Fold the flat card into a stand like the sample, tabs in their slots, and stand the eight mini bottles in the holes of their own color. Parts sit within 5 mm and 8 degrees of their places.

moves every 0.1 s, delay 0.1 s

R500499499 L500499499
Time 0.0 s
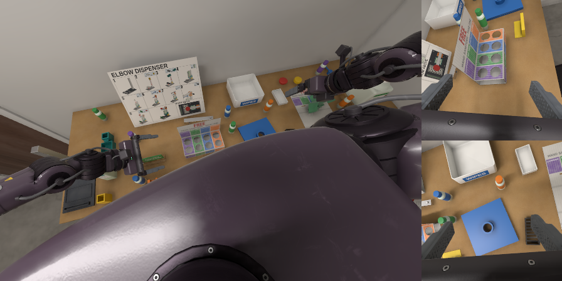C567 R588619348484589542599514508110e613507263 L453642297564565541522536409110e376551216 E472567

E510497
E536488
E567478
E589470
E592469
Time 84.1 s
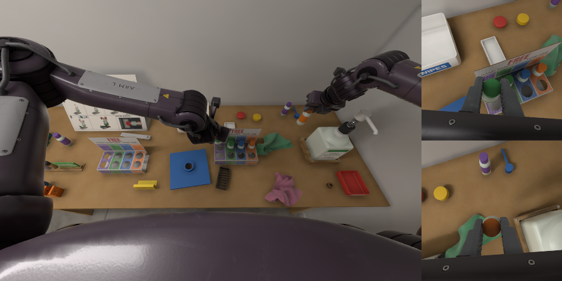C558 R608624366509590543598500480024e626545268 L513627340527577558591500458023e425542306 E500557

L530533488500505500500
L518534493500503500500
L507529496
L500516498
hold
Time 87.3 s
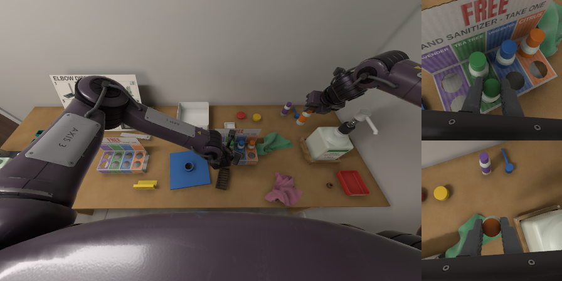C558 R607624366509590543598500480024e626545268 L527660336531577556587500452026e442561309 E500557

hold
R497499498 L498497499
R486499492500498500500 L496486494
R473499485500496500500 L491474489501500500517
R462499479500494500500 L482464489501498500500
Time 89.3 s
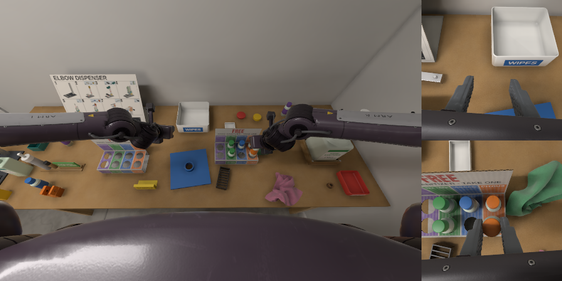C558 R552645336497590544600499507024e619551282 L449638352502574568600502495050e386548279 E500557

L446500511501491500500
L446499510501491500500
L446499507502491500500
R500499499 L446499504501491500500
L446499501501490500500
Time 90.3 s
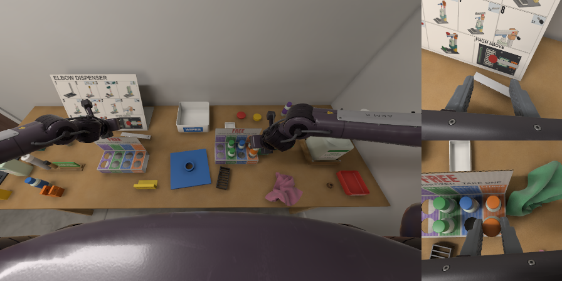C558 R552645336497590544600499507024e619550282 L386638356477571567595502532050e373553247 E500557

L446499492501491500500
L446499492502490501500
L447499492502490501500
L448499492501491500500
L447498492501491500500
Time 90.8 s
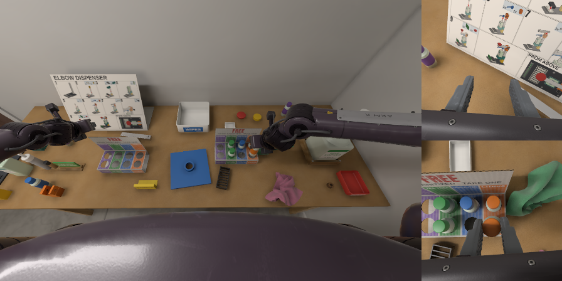C558 R552645336497590544600499507024e619550282 L359638352466569564588501547050e372553241 E500557

L447499492501491500500
L447501492501490500500
L448504493501490501500
L450510494501491501500
L453515496501492501500e503501527
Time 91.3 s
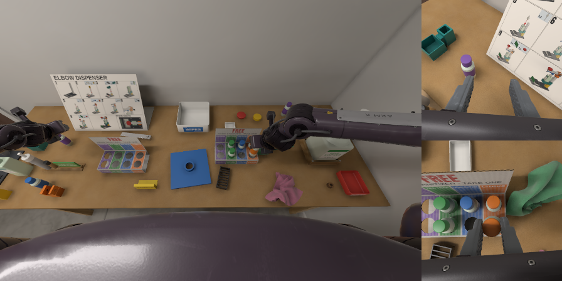C558 R552645336497590544600499507024e619550282 L326641348454568557578500563050e373554244 E500557

L464519498501494500500e506506531
L475518501501496500500e507511526
L488513499
L498503498
hold
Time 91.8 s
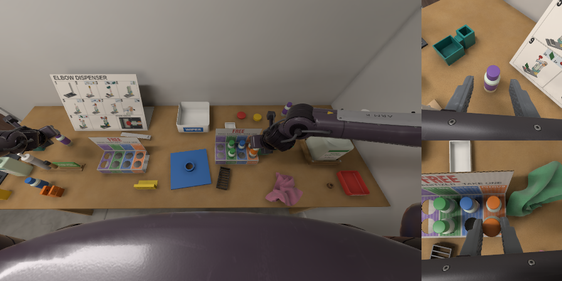C558 R553645336498590544600499507024e619550282 L314649347450568554574499568050e375557253 E500557

hold
hold
L501499500
R501500500
R501500500
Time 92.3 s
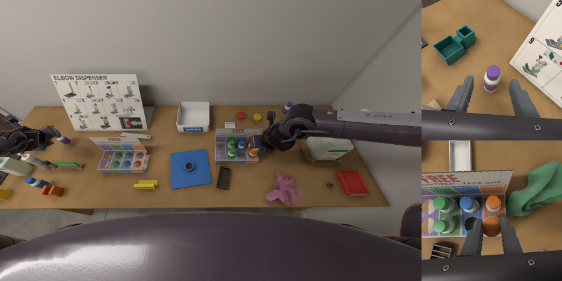C558 R553645336497590544600499507024e619551282 L314649347450568554574499568050e375557253 E500557

hold
R501499499
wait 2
R502504499 L498506504
R503509498 L494513509
R502513499 L491516512
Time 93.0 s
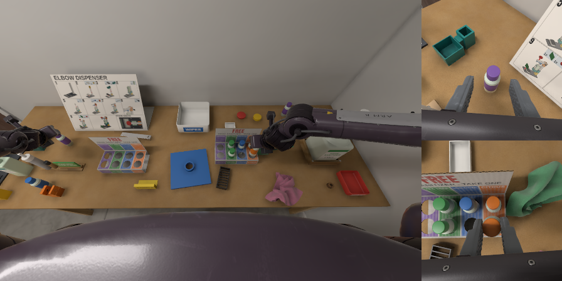C558 R553647337497590544600499507024e619551282 L313652349450568555574499568050e376559258 E500557

R501513500 L490516514
R501508499 L490515513
R501502498501499501500 L491512510
R501499498 L496506504
hold
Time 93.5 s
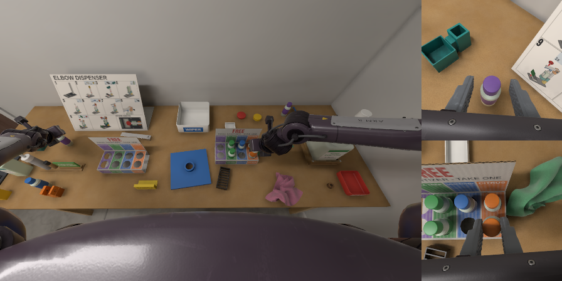C558 R553651336497590544600500508024e619553281 L307660356451568554574500568050e385571270 E500557

hold
L501498498500499501470
L501498499
L502498500500500500500
hold
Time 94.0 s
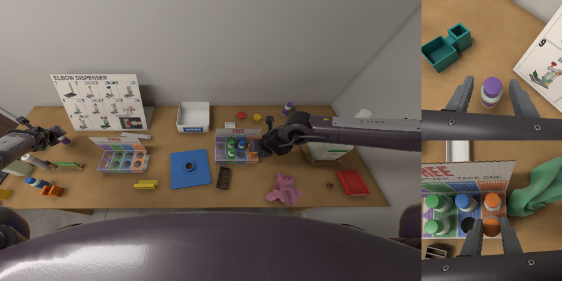C558 R553651336497590544600500508024e619553282 L307660356450567554573500568050e385571271 E500557

hold
hold
hold
hold
L501498498501500500495
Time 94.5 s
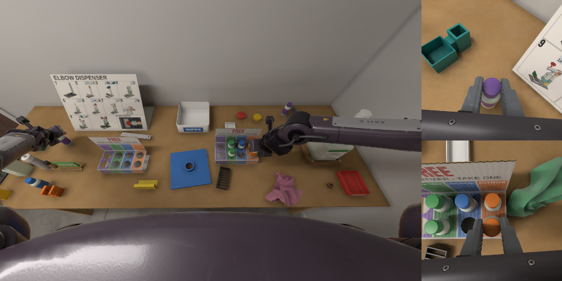C558 R553651336497590544600500508024e619553282 L307660356450568554573500568024e385571271 E500557

hold
hold
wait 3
L504497498
L505497498
hold
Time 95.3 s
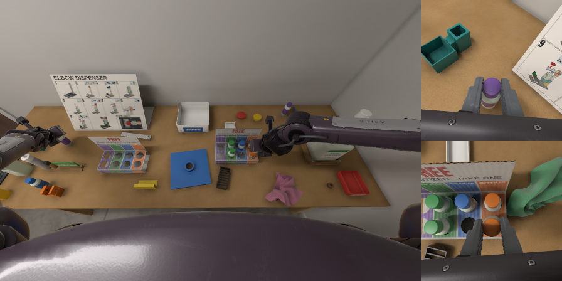C558 R553651336497590544600500508024e619553281 L308660356450567555573499568023e384570270 E500557

hold
hold
R501515499
R501528499
R501523499
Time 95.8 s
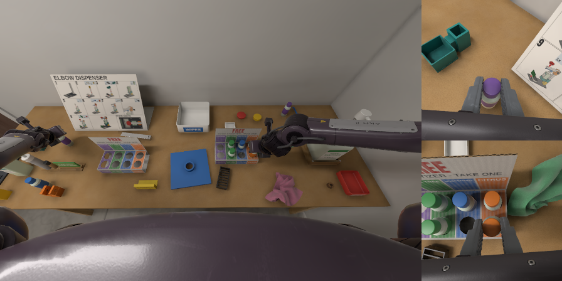C558 R553657336497590544600500508024e618556283 L308660356450567555573499568023e384570270 E500557

R502511499500500500510
R501504499
hold
hold
hold
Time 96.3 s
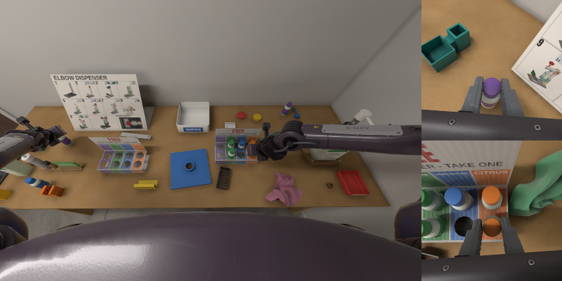C558 R553661336497590544600500508034e617557284 L308660356450567555573499568023e384570270 E500557

L502498499
R501497498 L502495499
R502486494e502492498 L502483498
R504474492501501500516e506487494 L505470498500501500500
R512468498502502500500 L515460497500503500500
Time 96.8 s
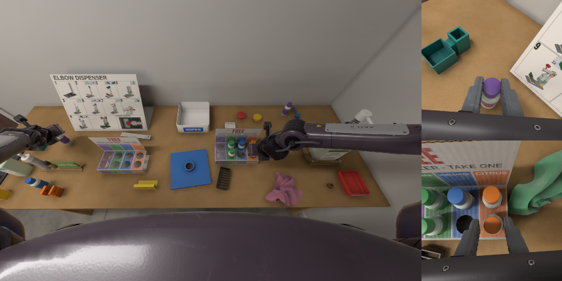C558 R554655334497589545600500507034e619554281 L309654355450567555574499568023e380564265 E500557

R523468507503504499500 L526455497500504500500
R536478515505505499500 L532454497500505500500
R545490519506505500500 L533455499500506500500
R550497521505506500500 L533455499500506500500
R550498522505506499500 L533456499500506500500
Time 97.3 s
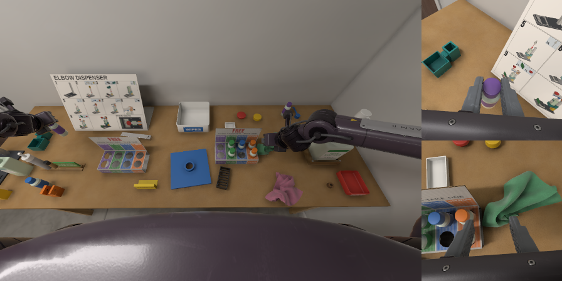C558 R573645344502585552600499498050e628552267 L325630355455567559580499560023e373552246 E500557

R547498524506506499500 L534458499500506500500
R544498527506506499500e504500493 L536461500500506500500
R541499533507506499500e499499503 L542468503500506500500
R536499538507506499500e495500512 L548477506499507500500
R530499543506506499500e490501522 L551487509499507500500
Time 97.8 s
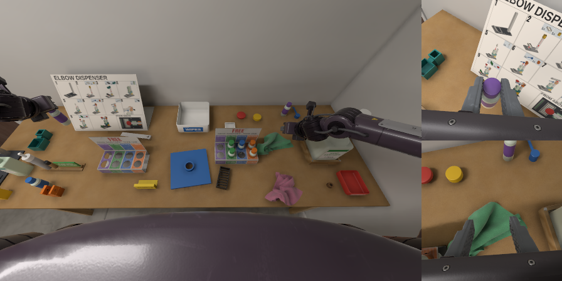C558 R596645361510579561599498486050e629552265 L346612357463567564586500550023e372552238 E500557

R524498546506506499500e488501528 L553494510500507500500
R519498548506506499500e482504532 L553498510500506500500
R515499549506506499500e481506534 L553499510500506500500
R513499549507506499500e476509535 L553499510500507500500
R513502546506506500500 L553499510500507500500
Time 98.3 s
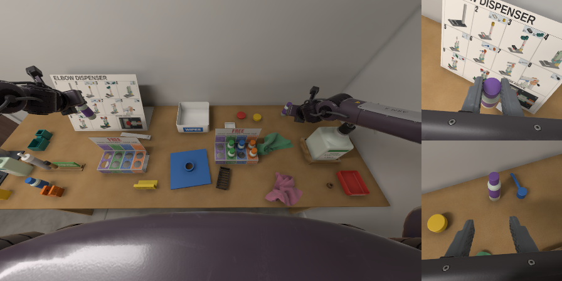C558 R606645388518571568597499475050e619554281 L375610363471567568592500539023e372550244 E500557

R514507537505505500500 L553499509500506500500
R513511526504504499500 L553499507500506500500e506493528
R507508512 L554499505500507499500e507490528
L555498503501507499500
L554499499500507500500
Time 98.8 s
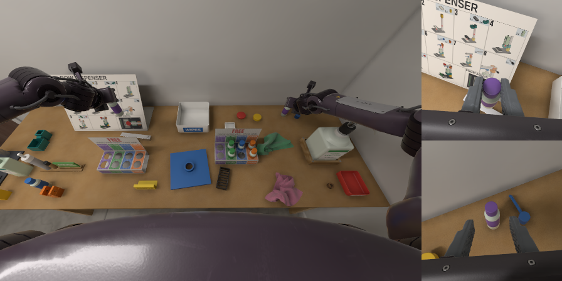C558 R611649401523568570595499470050e611560289 L405610368480567571596500527023e375547256 E500557

L554500497500507500500
L554499496500508500500
L554500493500508500500
R500500499 L553499491500507500500e516494529
L553499488500507500500e518493529
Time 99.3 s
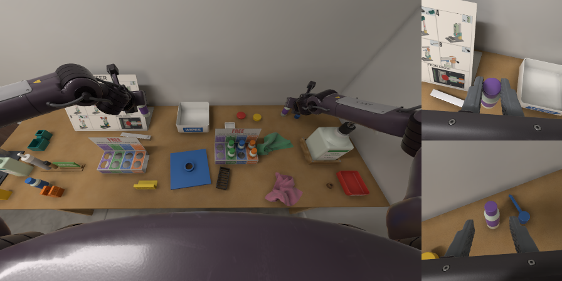C558 R611649401523568570595499470050e611559289 L432611366489567573599500515023e380545267 E500557

L552499486500507500500e520493529
L552499485500508500500
L552499486500508500500
L552499485500507500500
L552500485500507500500
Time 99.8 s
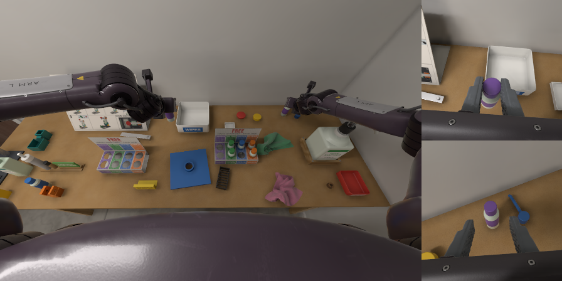C558 R611648401523568570595499470050e611559289 L461610359499567574600500501023e390542283 E500557

L552500485500508500500
L552499485500508500500e537496527
L551499485500507500500
L551499485500507500500
L551501484500507499500
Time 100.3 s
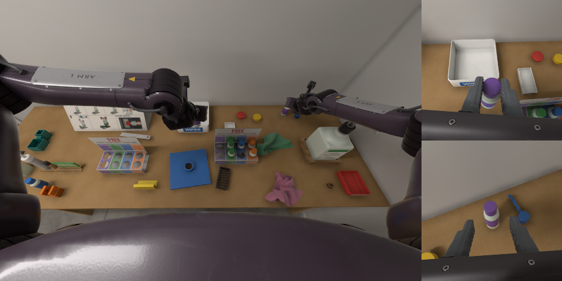C558 R611649400523568570595500470050e611559289 L493610351510568573599501485023e414541301 E500557

R499498499 L548508485500507499500
L544517486500507500500e537509513
L531531490500505500500e528515509
L517543493500503500500e517522506
L506550496e509524503
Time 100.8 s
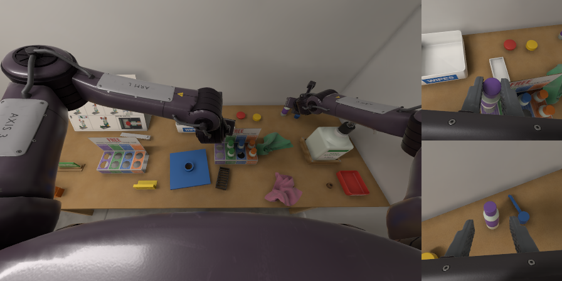C558 R610649401523568570595500470050e610559289 L513624346518568571597501475023e431548308 E500557

L500550498e507521501
L497543499e506515501
L497533499
L498518499
hold
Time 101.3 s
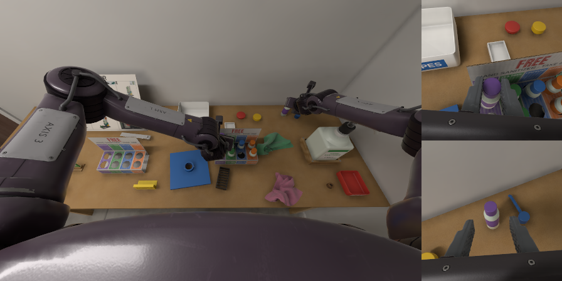C558 R611649400523568570595500470050e611559289 L514645346518568571597500475023e435556308 E500557

hold
hold
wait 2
R498498498 L497500499
L496500499
hold
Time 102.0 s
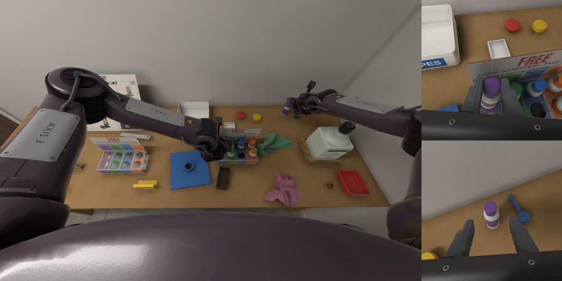C558 R610649400523568570595500470050e611559289 L513645346518568571597500475023e434556308 E500557

hold
hold
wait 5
R501505507 L500502501
R503513515 L501504503
R504517519 L501505503
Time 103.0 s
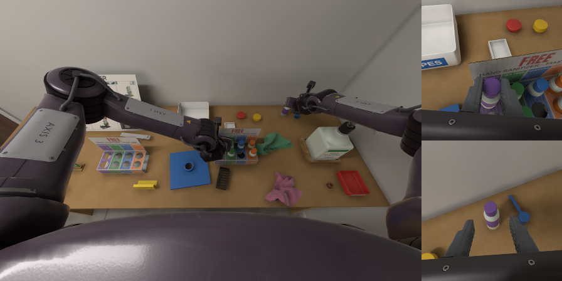C558 R611650403523568570595500470050e607562292 L513646347518568571597500475023e435556308 E500557

R505518520 L500505501
R505517519 L499507499
R503513515 L499509498
R501506507 L499506498
hold
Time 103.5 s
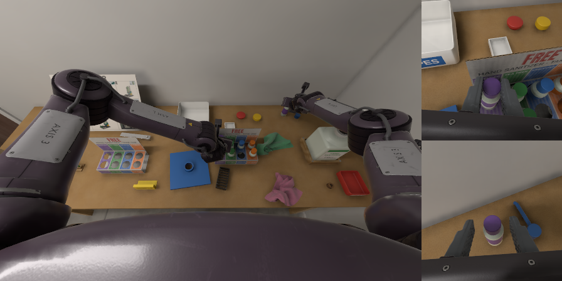C558 R614660413523568570595500470050e593573298 L513650347518568571597501475023e436557308 E500557

R500497497
R500497497501500500470
hold
hold
hold
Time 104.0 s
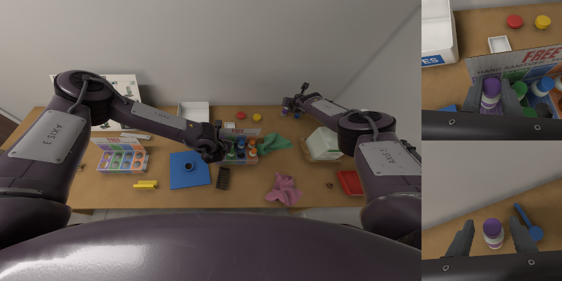C558 R614660414522567570595500470050e591574299 L514650347518568571597500475023e436557308 E500557

hold
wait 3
R498497497500500500495
hold
hold
hold
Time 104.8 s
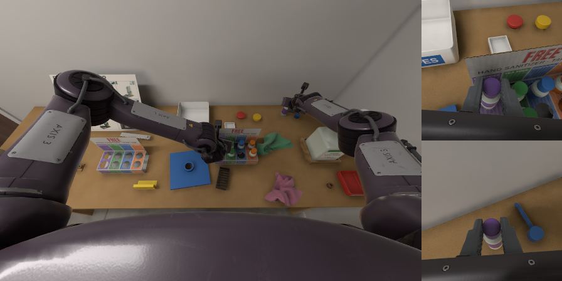C558 R614660414522567570595500470023e591574299 L514650347518568571597500475023e436557308 E500557

R499498497
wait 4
R498497496
hold
R499497496
hold
R498497497
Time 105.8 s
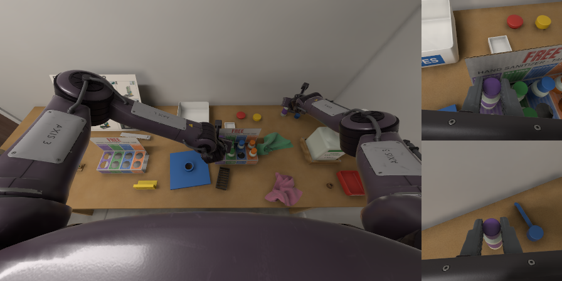C558 R614660413522567570595500470023e592574298 L514650347518568571597500475023e436557308 E500557

hold
L499508499
L499523499
L499526499
L499516499
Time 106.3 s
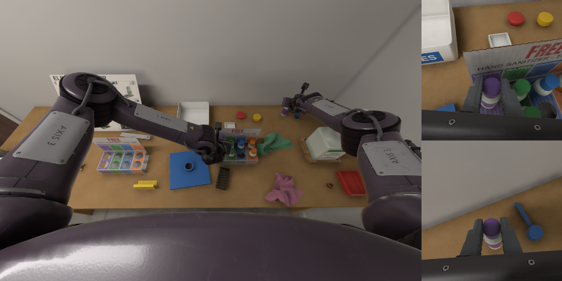C558 R614660413522567570595500470023e592574299 L514655347518568571597501475023e438560308 E500557

L499507498500500500510
hold
hold
hold
hold
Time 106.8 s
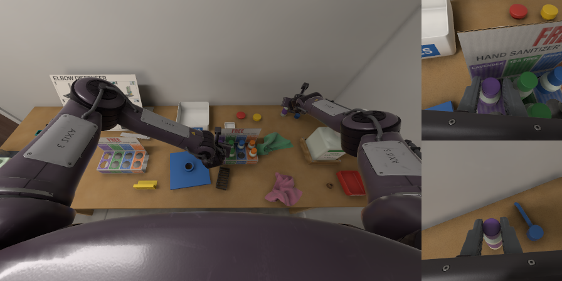C558 R614660413522567570595500470023e592574299 L514660347518568571597501475033e440562308 E500557

hold
R498490497 L498493496
R497476496 L496481489
R492463492500498500500 L490471484500499500516
R482456485500495500500 L481464482500497500500
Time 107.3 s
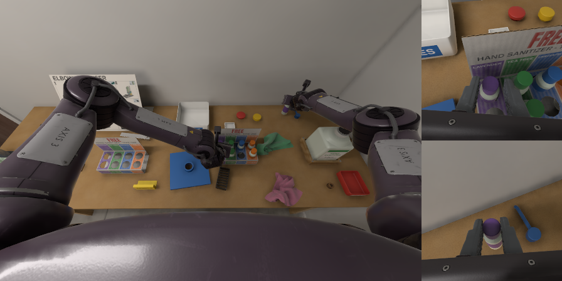C558 R612652412521567571596500471023e600566296 L512653343518568571597500476033e435559307 E500557

R474455478500493500500 L469468483499494499500e470493495
R471457474500492500500e527469480 L456481486499492499500e466494492
R473463469500492500500e524473478 L449492488499491500500
R476472462499492500500e525482473 L446497488498490500500
R480482454499492500500e526490467 L447499488498490499500
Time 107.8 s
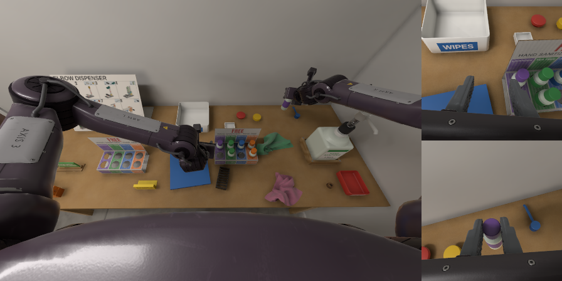C558 R600632399512567573599500483023e614551286 L492644336510569572599499488049e420557304 E500557

R485490449500493500500 L448500488499491499500
R488496446500493500500 L448501487499491500500
R488499446500494500500 L447501486498491500500
R486500447500494500500 L447501487498491499500e463482469
R482500448500493500500 L447501488498491499500e459488460
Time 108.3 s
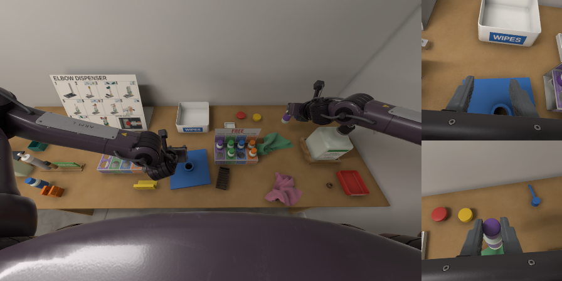C558 R592628369502567574600500497023e630550259 L460644329497572570600497507049e394549289 E500557

R476500450500492500500 L446501488498491500500e458496449
R469500454500492500500 L446501487498491500500e459501441
R461500461500492500500 L446501487499491499500e461507430
R455500469500491500500 L448501487499491499500e469516421
R450500477500491500500 L448501487499491500500e480518420
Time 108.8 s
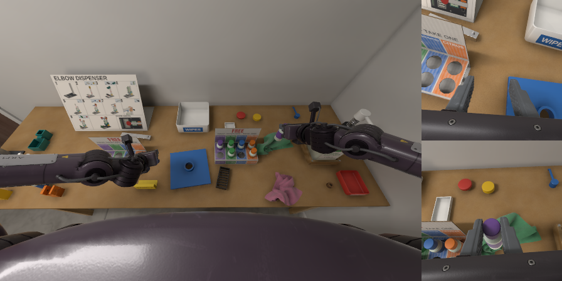C558 R576628347492567574599500511023e634552246 L435645323487574566597496523049e377549263 E500557

R447501483499492500500 L447501487498492500500
R446500489499492500500 L447501488498492500500
R446499493500491501500 L447500488499491500500e501496453
R446500494500492501500 L447501486499490499500e503488465
R445499494500492500500 L448501485498491499500e504488470
